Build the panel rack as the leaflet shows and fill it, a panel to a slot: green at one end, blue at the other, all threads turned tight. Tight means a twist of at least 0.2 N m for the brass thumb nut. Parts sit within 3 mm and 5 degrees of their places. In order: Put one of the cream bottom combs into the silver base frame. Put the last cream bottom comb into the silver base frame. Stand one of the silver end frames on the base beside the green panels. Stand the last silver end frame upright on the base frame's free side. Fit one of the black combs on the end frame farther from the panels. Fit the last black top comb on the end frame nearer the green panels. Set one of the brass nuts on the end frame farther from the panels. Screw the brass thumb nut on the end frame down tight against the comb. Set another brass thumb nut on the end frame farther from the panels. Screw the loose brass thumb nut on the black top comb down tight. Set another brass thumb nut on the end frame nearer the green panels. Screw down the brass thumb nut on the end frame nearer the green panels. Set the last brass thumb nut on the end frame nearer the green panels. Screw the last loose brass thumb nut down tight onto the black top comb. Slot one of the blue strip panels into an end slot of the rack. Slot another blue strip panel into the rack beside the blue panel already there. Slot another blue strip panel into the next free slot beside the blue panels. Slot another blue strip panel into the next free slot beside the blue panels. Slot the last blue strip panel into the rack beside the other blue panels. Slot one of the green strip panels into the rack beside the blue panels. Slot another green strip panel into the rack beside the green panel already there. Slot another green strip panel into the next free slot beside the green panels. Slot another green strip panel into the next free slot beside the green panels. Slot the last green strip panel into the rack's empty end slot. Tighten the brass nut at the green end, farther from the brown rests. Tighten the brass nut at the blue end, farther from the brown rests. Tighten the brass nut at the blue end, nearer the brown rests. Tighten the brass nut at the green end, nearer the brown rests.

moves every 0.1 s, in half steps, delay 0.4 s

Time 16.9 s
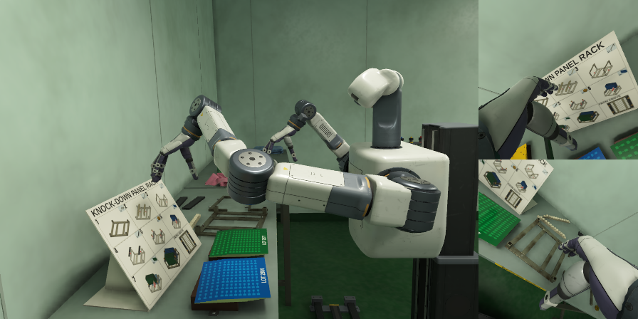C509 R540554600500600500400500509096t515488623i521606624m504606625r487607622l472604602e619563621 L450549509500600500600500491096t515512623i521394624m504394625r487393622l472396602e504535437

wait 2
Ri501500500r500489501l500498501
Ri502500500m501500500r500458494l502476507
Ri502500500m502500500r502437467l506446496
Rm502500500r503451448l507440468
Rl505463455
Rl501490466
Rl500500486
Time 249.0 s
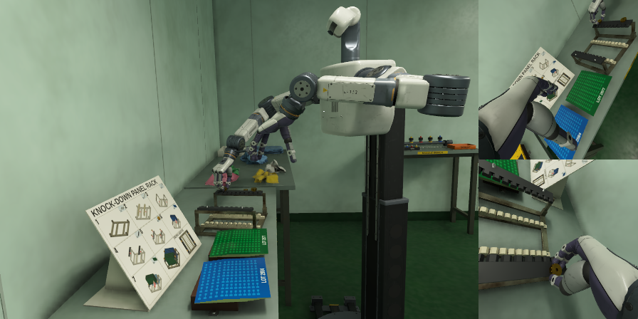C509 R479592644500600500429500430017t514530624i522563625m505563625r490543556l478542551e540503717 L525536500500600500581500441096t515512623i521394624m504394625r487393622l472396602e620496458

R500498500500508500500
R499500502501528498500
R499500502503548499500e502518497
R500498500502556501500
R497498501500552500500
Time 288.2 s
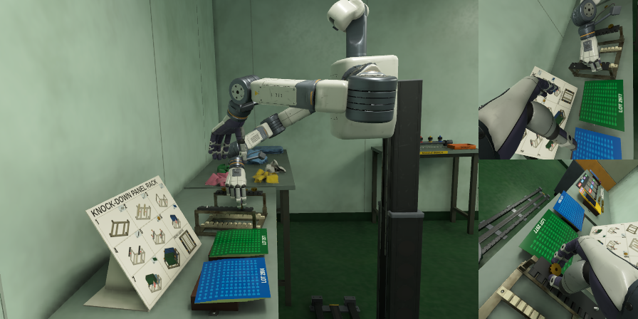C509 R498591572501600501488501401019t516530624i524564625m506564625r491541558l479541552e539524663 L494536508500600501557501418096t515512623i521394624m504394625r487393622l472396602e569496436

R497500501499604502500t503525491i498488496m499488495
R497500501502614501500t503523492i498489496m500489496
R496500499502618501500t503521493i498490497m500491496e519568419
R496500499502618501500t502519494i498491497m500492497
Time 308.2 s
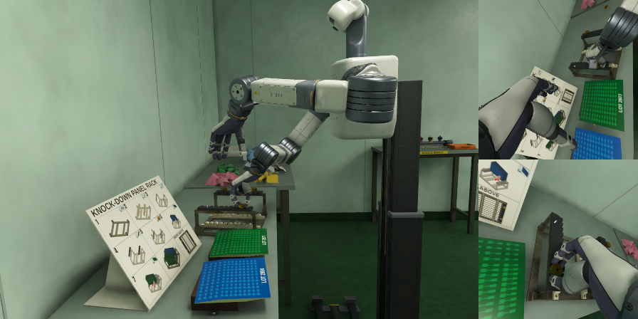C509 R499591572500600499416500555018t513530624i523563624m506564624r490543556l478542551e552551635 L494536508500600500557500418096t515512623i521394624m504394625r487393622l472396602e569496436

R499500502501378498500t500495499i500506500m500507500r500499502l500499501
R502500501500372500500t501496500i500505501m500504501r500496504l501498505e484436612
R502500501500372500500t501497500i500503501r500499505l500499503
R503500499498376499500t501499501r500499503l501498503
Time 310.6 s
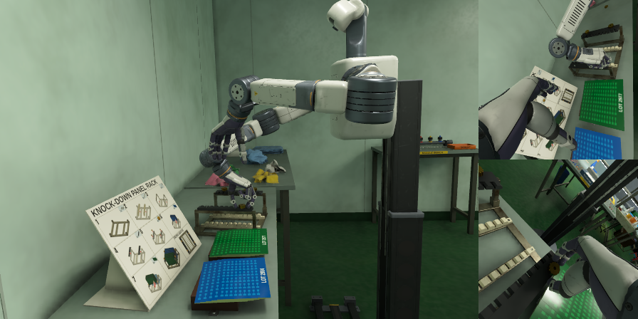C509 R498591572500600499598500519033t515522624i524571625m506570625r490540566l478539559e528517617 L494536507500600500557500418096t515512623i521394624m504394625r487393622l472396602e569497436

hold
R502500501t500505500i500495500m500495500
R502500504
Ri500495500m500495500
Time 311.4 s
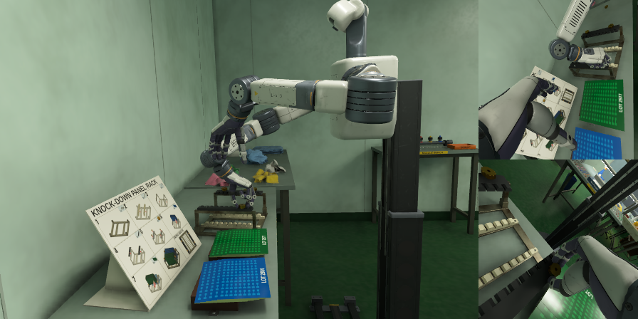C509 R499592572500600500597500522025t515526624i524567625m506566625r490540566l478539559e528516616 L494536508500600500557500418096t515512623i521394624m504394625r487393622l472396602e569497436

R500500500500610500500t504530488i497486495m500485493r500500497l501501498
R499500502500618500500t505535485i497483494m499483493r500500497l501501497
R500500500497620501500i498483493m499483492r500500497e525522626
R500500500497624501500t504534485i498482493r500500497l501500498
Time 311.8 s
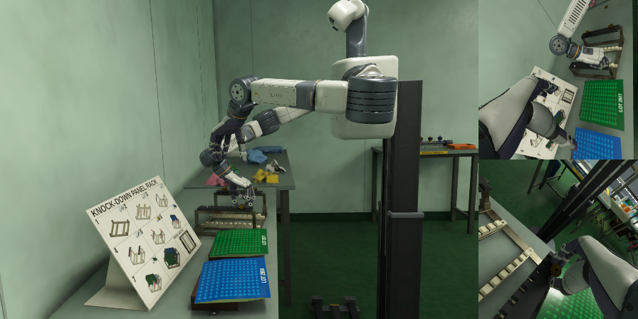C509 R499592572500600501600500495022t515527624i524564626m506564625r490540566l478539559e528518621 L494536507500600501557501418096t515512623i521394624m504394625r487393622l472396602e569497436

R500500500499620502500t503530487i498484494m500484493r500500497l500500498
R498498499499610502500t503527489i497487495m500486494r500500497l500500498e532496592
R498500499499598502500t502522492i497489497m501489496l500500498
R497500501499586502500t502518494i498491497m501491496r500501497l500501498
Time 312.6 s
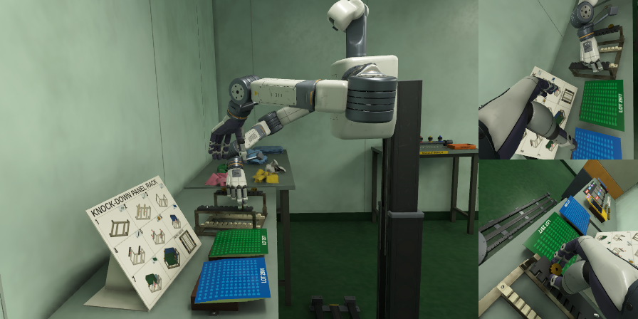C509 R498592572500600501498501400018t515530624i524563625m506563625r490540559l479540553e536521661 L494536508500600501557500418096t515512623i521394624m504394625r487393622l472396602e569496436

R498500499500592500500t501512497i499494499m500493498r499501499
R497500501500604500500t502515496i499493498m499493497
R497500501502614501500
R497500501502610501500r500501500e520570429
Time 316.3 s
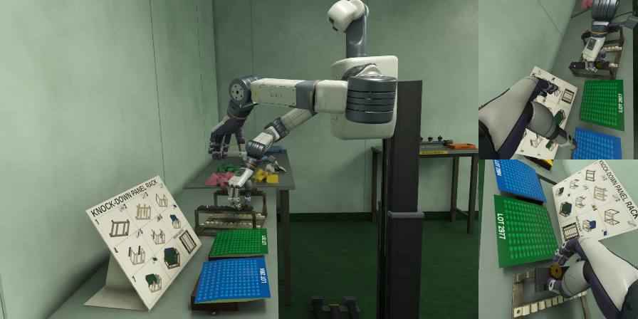C509 R499592572501600501436501423033t515523624i524571626m506571626r490540566l479539559e544530666 L494536508500600500557500418096t515512623i521394624m504394625r487393622l472396602e569497436

R499500497498422499500
R501500498498412499500
R501502498500400500500
R501500498500400500500
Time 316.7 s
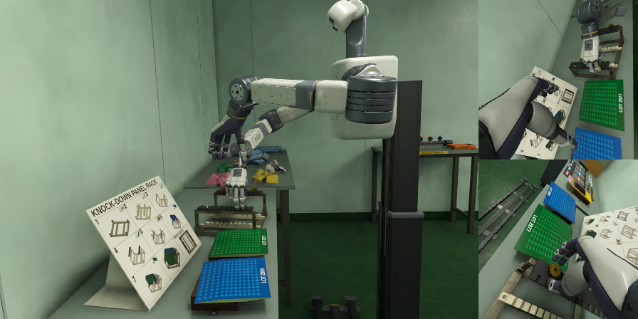C509 R498591572500600501484501401033t515523624i524571626m506571626r490540566l479539559e537519665 L494536508500600500557500418096t515512623i521394624m504394625r487393622l472396602e569497436

R501500498498434499500
hold
R502500501500496500500
hold
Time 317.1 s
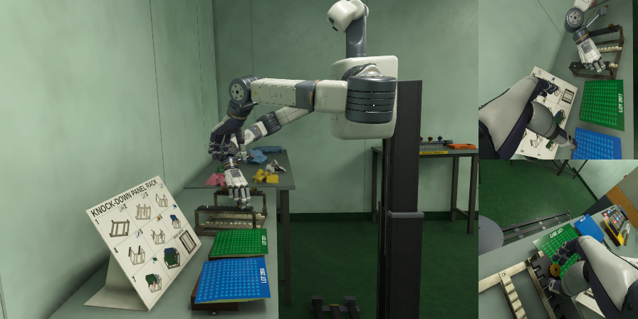C509 R498592572500600501545501411033t515523624i524571626m506571626r490540566l479539559e534521655 L494536508500600500557500418096t515512623i521394624m504394625r487393622l472396602e569497436

hold
hold
R499500502502498501500t500506501i500494500m500494500
R499500504t500511501
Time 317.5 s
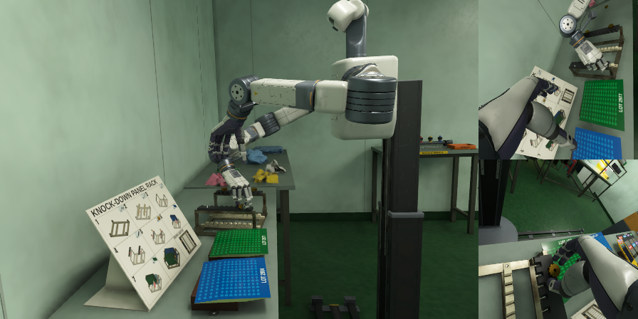C509 R499591572501600500562499421033t515523624i524571626m506571626r490540566l479539559e531522647 L494536508500600500557500418096t515512623i521394624m504394625r487393622l472396602e569497436

Rt500507500i499494500m500494500
Rt500500499i499494500m500494500
Rt501510497i499495499m500495498
Rt503529489i498488495m500488494r500500497l500501498
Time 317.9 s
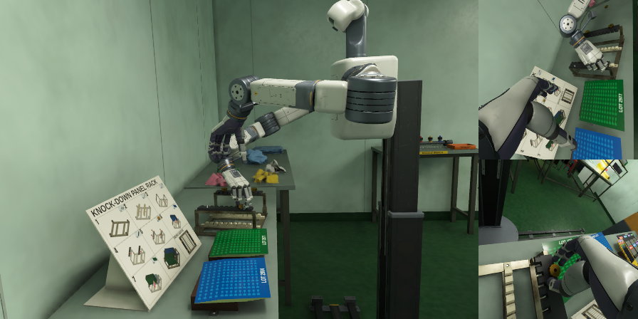C509 R498591572500600501562500422027t515525625i524568626m506568626r490540566l479539559e531522647 L494536508500600501557500418096t515512623i521394624m504394625r487393622l472396602e569497436

Rt505543479i497481492m499482490l501500497
R500500500500504500500t506545477i497479491m499480490r500500497l501500497e499494504
R499498497500524500500t505543478i497478491m500480490r500500497l501501498e504494522
R501498496500544500500r500500497l501500498
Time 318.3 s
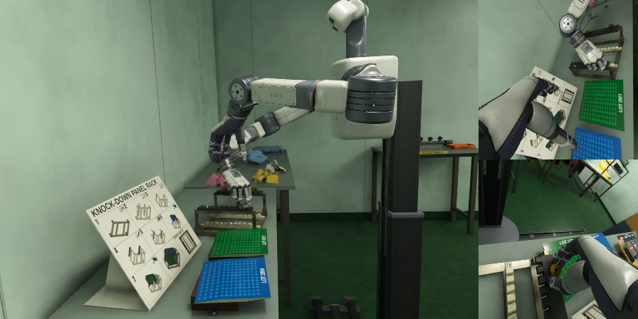C509 R499591573500600501563500422020t515528625i524564626m506564626r490540566l479539559e531521647 L494536508500600500557500418096t515512623i521394624m504394625r487393622l472396602e569497436

R501500496499556502500t505540478r500500497l500500498
R499500497499554502500t506538481i496481492m499482491r500500497l500500498
R500498500500536500500t508534484i496483494m499483492l500500498
Rt510531486i497485494r500501498l500501498
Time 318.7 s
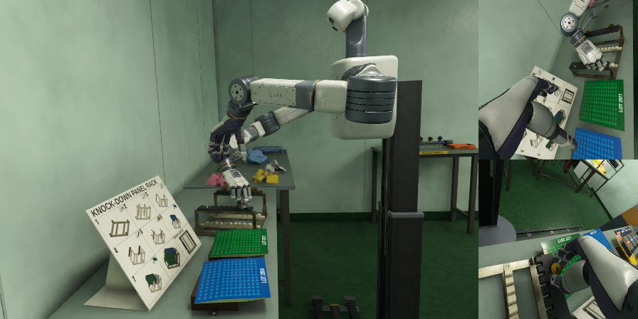C509 R498592572500600501554501416016t515532624i524564625m505563625r490540562l479540556e531521649 L493536508500600501557500418096t515512623i521394624m504394625r487393622l472396602e569496436

Rt512530487r500501498
R498500499t513530488i497486495l500501499
Rt513529488r500501499l500501499
R500500500499512502500m499482492
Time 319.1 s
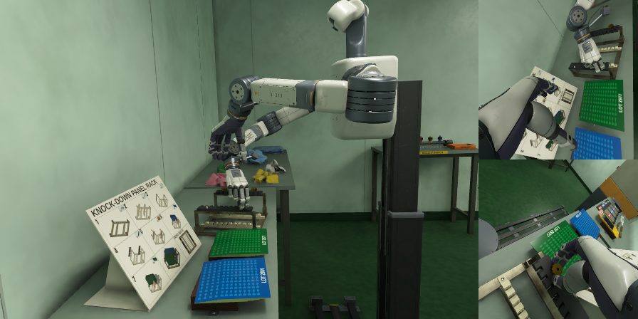C509 R499592572500600501527501404016t508533623i524563625m506566625r490540559l479540553e534521657 L494536508500600500557500418096t515512623i521394624m504394625r487393622l472396602e569497436

R499500502500532500500t512529488m499483492r500501499e506490523
R500500500500538500500t512529488r499501499
Rt513529488r499501499
hold
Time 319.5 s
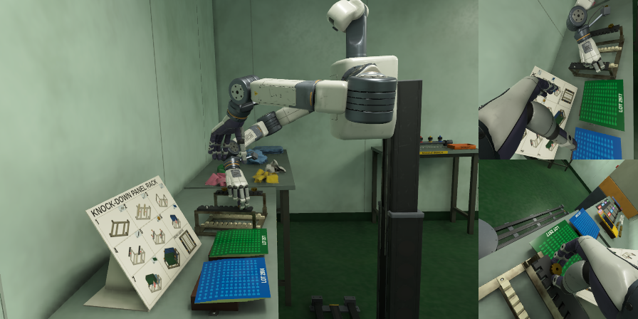C509 R498592572500600501526501404017t510532624i525563625m506565625r490541557l478541551e534521657 L494536508500600500557500418096t515512623i521394624m504394625r487393622l472396602e569497436

Rt513530487m499482492r500501500
hold
R497498501500504500500
R497500501500514500500t513531486i496484494
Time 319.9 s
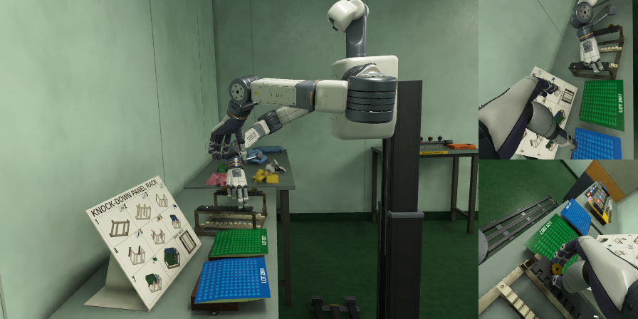C509 R499592572500600501508501400017t511532624i525563625m506565625r490542556l478542551e535520661 L494536508500600500557500418096t515512623i521394624m504394625r487393622l472396602e569497436

R497500501500526500500
R497500501500532500500
R497500501499532502500t512533485
R497500501499522502500i497483493m500482491
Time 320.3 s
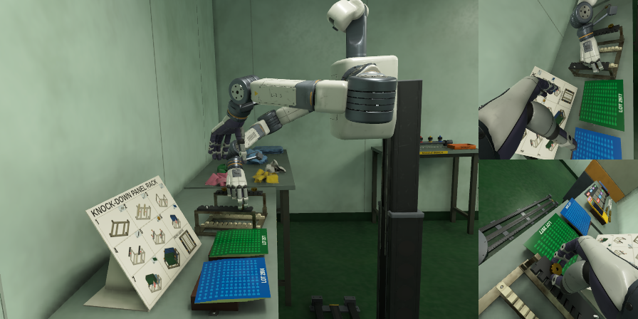C509 R499592572500600501507501400017t512532624i525563625m505565625r490543556l478542551e535520661 L494536508500600500557500418096t515512623i521394624m504394625r487393622l472396602e569497436

hold
hold
Rt513534484m501481491
hold
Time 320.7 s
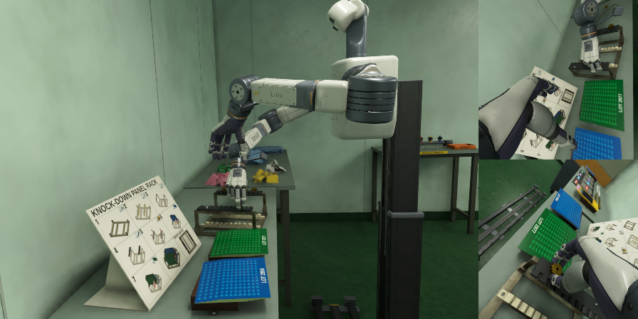C509 R499592572500600500488500401017t513532624i524563625m505565625r490543556l478542551e536519664 L494536508500600500557500418096t515512623i521394624m504394625r487393622l472396602e569497436

Rt507519494i498491497m500490496
Rt499500500i500499500m499500500
Rt500498500i500502500m499502500
R497500501t500496500i500504500m499504500
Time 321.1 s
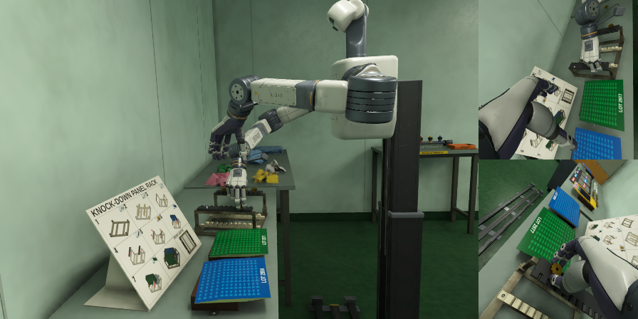C509 R499592572500600500487500401017t513532624i524563625m506565625r490543556l478542551e537519664 L494536508500600500557500418096t515512623i521394624m504394625r487393622l472396602e569497436

Rt502489500i500510500m499510500r500499502l500499501
Rt502486500i500513500m500509500r500498504l500499504
Rt502492500i499507500m501505500r500499503l500499503
Rr500499506l501499505
Rt501501500r500499505l500500503
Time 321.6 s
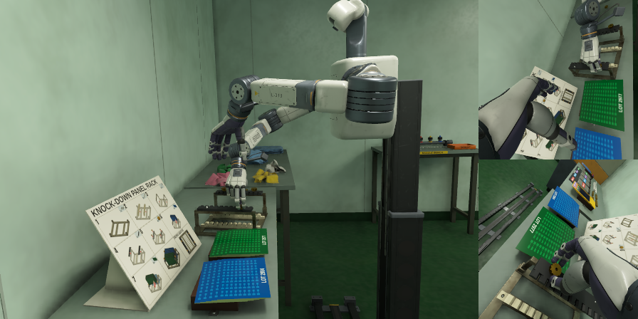C509 R498591572500600500486500401023t512528624i525566625m505567625r490543556l478542551e537519664 L494536508500600500557500418096t515512623i521394624m504394625r487393622l472396602e569497436

Rr500499505l500500503
Rr500500502
Rr500500501
R500486500r500500501l501500501e494486501
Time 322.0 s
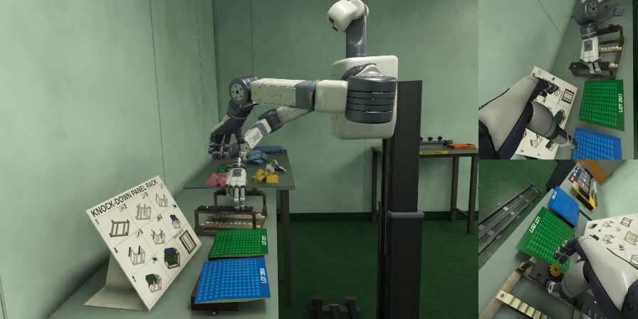C509 R498591572500600500486500401043t514517624i524576625m506576625r490541561l478540555e537519664 L494536508500600500557500418096t515512623i521394624m504394625r487393622l472396602e569497436

R500460500
R500434500
R500416500l500499501
R500412500
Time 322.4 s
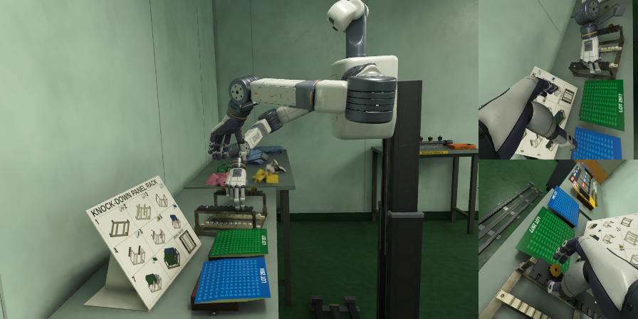C509 R498592572500600500486500401042t515518624i524576625m506576625r490540565l478540558e537519664 L494536508500600500557500418096t515512623i521394624m504394625r487393622l472396602e569497436

R500424500
R500450500e492468504
R500476500e494480501
hold
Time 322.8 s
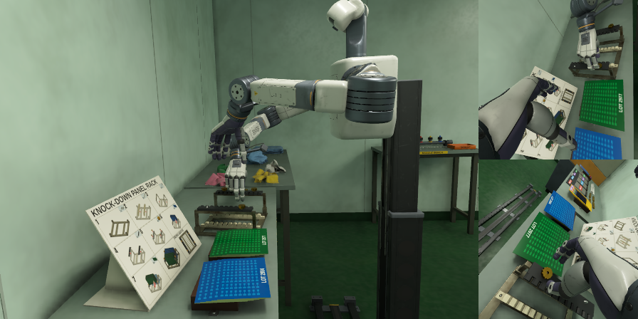C509 R498580572500600500486500401042t515518624i524576625m506576625r490540566l479540559e535512667 L494536508500600500557500418096t515512623i521394624m504394625r487393622l472396602e569496436

hold
hold
R497502505498504499500
R484502516497510498500e509510511
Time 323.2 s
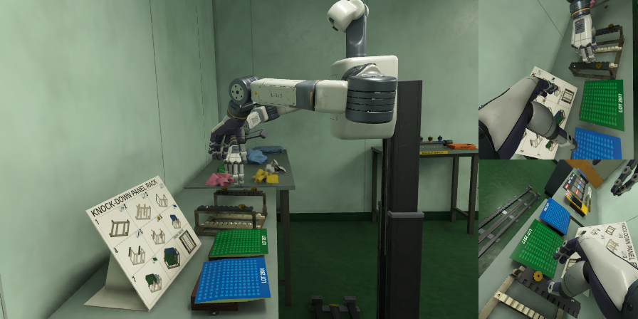C509 R498569572500600500486500401042t515518624i524576625m506576625r490540566l478539560e534506668 L494536508500600500557500418096t515512623i521394624m504394625r487393622l472396602e569497436

R467504533493520495500e522524525
R451508558488532492500e536536536
R438516591485544490500e551546549
R429524626485552490500e566548560
R427534663486562488500e580548567
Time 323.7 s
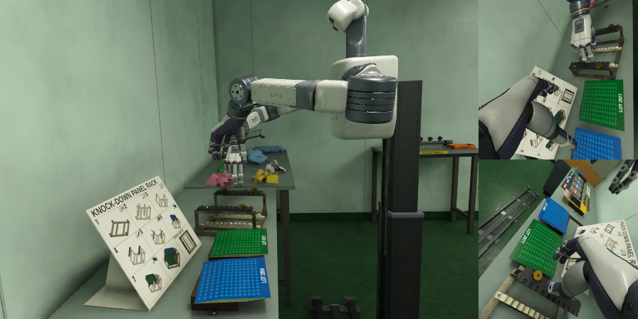C509 R497569573501600499483499401042t515518624i524576625m506576625r490540566l478539560e535507669 L494536508500600500557500418096t515512623i521394624m504394625r487393622l472396602e569496436

R435542702489570488500e594542571
R451552742492576487500e607534573
R476552777498578489500e616522572
R505548801502578489500e620508570
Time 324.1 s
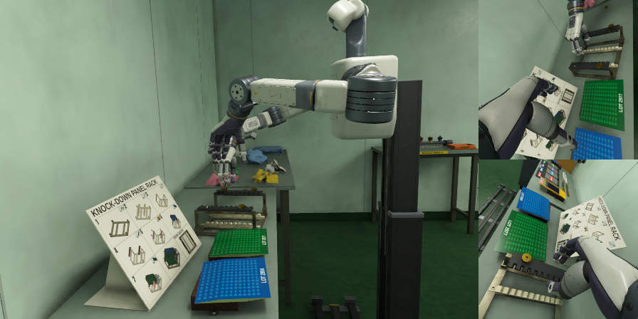C509 R485572589505599489456493410042t515518624i524576625m506576625r490540566l478539560e544515678 L494536508500600501557501418096t515512623i521394624m504394625r487393622l472396602e569496436

R533534813508576491500e619492564
R557516803512570493500e610476556
R575496791518566495500e601464547
R584478763519558496500e589456539
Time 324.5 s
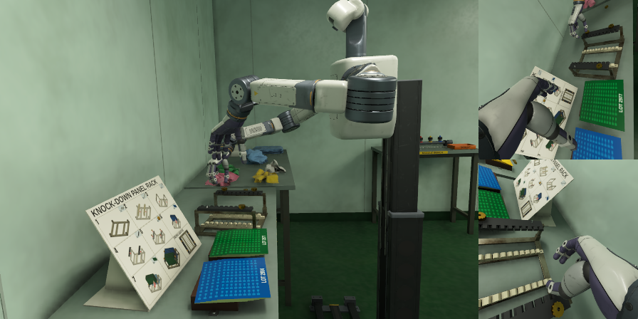C509 R475581635506598480418494444042t515518624i524576625m506576625r490540566l478539560e564522693 L493536508500600501557501418096t515512623i521394624m504394625r487393622l472396602e569496436

R584462724518550498500e573452531
R575454684517540500500e556454524
R562454647517532500500e545460516
R547462602513522499500e528470512
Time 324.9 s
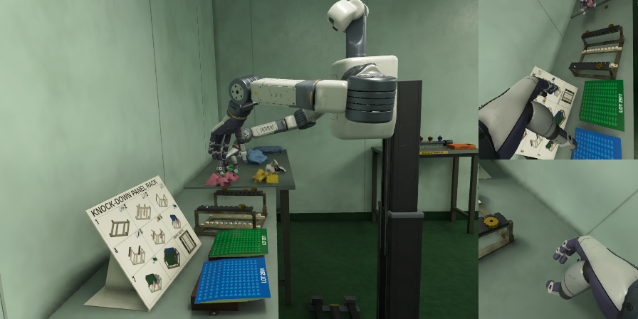C509 R485585697502599485400501491042t515518624i524576625m506576625r490540566l478539560e587518704 L494536508500600501557501418096t515512623i521394624m504394625r487393622l472396602e569496436

R529474561508512498500e518482505
R514488526e508490503
R503496507503502499500
hold
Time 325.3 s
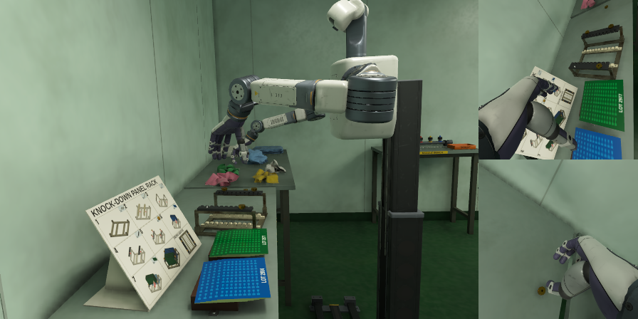C509 R500577737500600496402500521042t515518624i524576625m506576625r490540566l478539560e599509710 L494536508500600501557501418096t515512623i521394624m504394625r487393622l472396602e569496436

hold
R498532499
R498566499
R500602500
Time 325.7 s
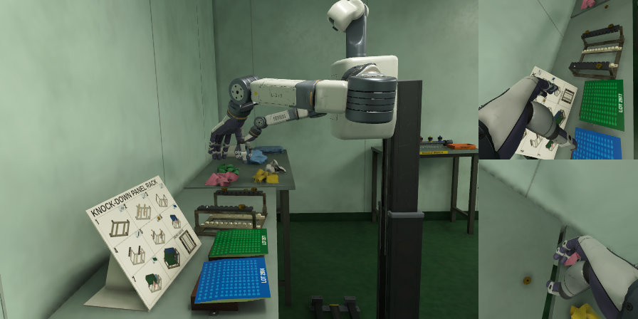C509 R504573745500600500403500526042t515518624i524576625m506576625r490540566l478539560e601507711 L494536508500600500557500418096t515512623i521394624m504394625r487393622l472396602e569497436

R499616502
R500622500500498500500
R498612499
R500590500
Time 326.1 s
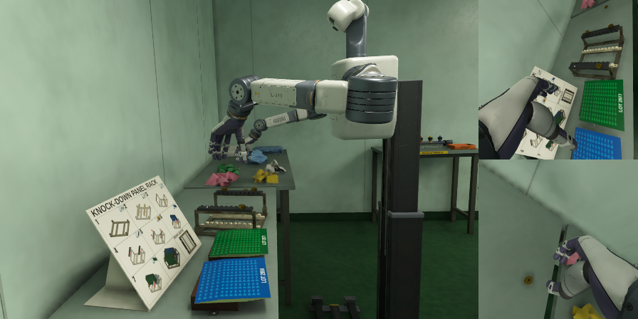C509 R504579745500600500404500526042t515518624i524576625m506576625r490540566l478539560e600510709 L494536508500600500557500418096t515512623i521394624m504394625r487393622l472396602e569497436

R501570498
R500538500
hold
R499500502
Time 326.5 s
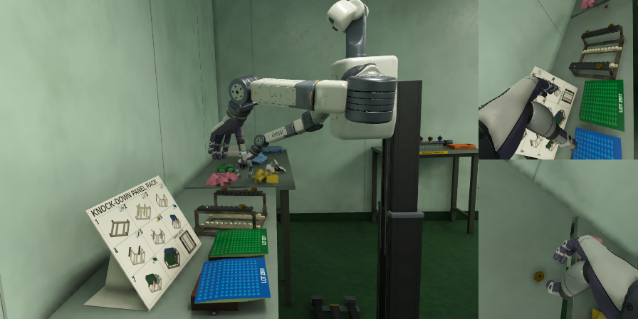C509 R504602745500600500403500526042t515518624i524576625m506576625r490540566l478539560e593525703 L494536508500600500557500418096t515512623i521394624m504394625r487393622l472396602e569497436

hold
hold
R503518499
R503536499
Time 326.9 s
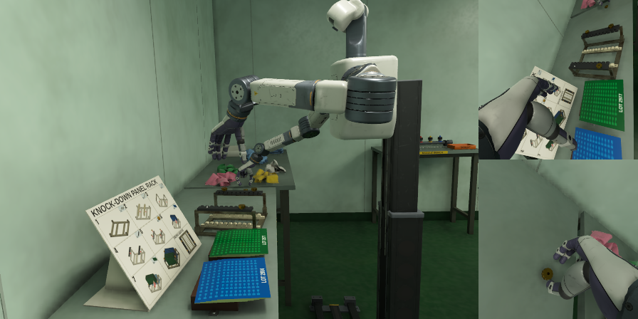C509 R503612745500600500403500525042t515518624i524576625m506576625r490540566l478539560e589530699 L494536508500600500557500418096t515512623i521394624m504394625r487393622l472396602e569497436

R501544498
R500538500
R500522500500502500500
hold
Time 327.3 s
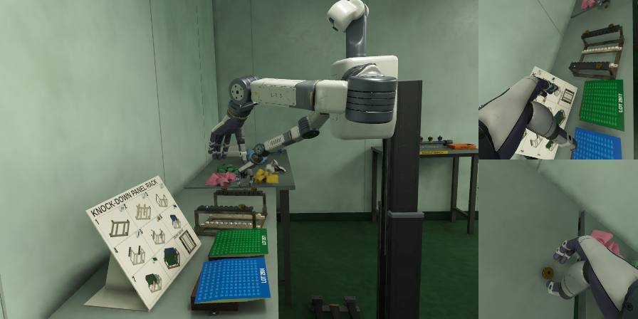C509 R504614745500600500403500525042t515518624i524576625m506576625r490540566l478539560e588531698 L494536508500600500557500418096t515512623i521394624m504394625r487393622l472396602e569497436

R500500500
hold
hold
Rt500505500i500495500m501495500
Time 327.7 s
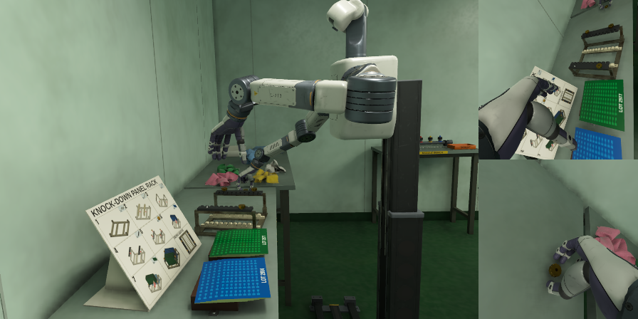C509 R504620745500600500404500526042t515518624i524576625m506576625r490540566l478539560e583535694 L493536508500600500557500418096t515512623i521394624m504394625r487393622l472396602e569497436

hold
Rt500505500i500496500m500495500
Rt500504500i500496500m500495500
Rt500504500i500496500m500495500
Rt500504500i500496500m500495500
